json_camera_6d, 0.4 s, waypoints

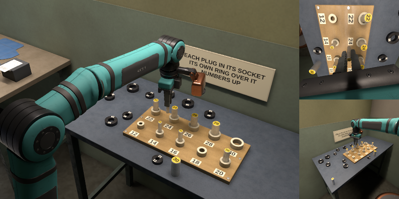R 71 10 1203, 0 82 58, 35 -54 77, 12. Camera 830, 0 -82 -58
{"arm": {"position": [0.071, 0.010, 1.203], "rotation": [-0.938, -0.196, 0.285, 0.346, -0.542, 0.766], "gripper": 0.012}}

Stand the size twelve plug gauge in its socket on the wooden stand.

{"arm": {"position": [-0.024, 0.037, 1.221], "rotation": [-0.947, -0.184, 0.263, 0.321, -0.549, 0.772], "gripper": 0.009}}
